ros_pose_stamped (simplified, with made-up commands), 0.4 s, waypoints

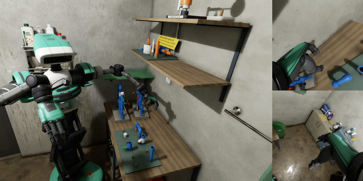R 535 -206 501, 0 0 -100, 100 0 0, 96, tips 15 -12 123, 21 106 124, 4 106 125, -13 107 122, -28 104 102. L 456 543 272, -1 0 -100, -56 -83 1, 48, tips 15 -15 124, 24 -78 125, 6 -78 125, -10 -40 66, -21 -39 60. Base. Camera 1085 -368 939, -61 68 -42, 72 69 7
right_pose: {position: {x: 0.5355, y: -0.2057, z: 0.5013}, orientation: {x: -0.707, y: -0.707, z: 0.002, w: 0.000}}
right_gripper: {position: 0.0960}
right_thumb: {thumb_x: 0.0149, thumb_y: -0.0120, thumb_z: 0.1231}
right_index: {index_x: 0.0211, index_y: 0.1056, index_z: 0.1242}
right_middle: {middle_x: 0.0039, middle_y: 0.1063, middle_z: 0.1253}
right_ring: {ring_x: -0.0126, ring_y: 0.1067, ring_z: 0.1216}
right_little: {little_x: -0.0282, little_y: 0.1043, little_z: 0.1022}
left_pose: {position: {x: 0.4565, y: 0.5430, z: 0.2717}, orientation: {x: 0.955, y: -0.295, z: -0.005, w: 0.001}}
left_gripper: {position: 0.0481}
left_thumb: {thumb_x: 0.0149, thumb_y: -0.0150, thumb_z: 0.1243}
left_index: {index_x: 0.0237, index_y: -0.0782, index_z: 0.1255}
left_middle: {middle_x: 0.0061, middle_y: -0.0780, middle_z: 0.1250}
left_ring: {ring_x: -0.0096, ring_y: -0.0401, ring_z: 0.0656}
left_little: {little_x: -0.0213, little_y: -0.0389, little_z: 0.0596}
base: {forward: 0.0000, left: 0.0000, turn_left: 0.000}

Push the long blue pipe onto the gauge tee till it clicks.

right_pose: {position: {x: 0.5353, y: -0.2056, z: 0.5013}, orientation: {x: -0.707, y: -0.707, z: 0.002, w: 0.001}}
left_pose: {position: {x: 0.5735, y: 0.4248, z: 0.2300}, orientation: {x: 0.948, y: -0.318, z: -0.003, w: 0.001}}
left_gripper: {position: 0.0484}
left_thumb: {thumb_x: 0.0150, thumb_y: -0.0143, thumb_z: 0.1243}
left_index: {index_x: 0.0241, index_y: -0.0780, index_z: 0.1255}
left_middle: {middle_x: 0.0061, middle_y: -0.0781, middle_z: 0.1249}
left_ring: {ring_x: -0.0097, ring_y: -0.0399, ring_z: 0.0649}
left_little: {little_x: -0.0206, little_y: -0.0389, little_z: 0.0596}
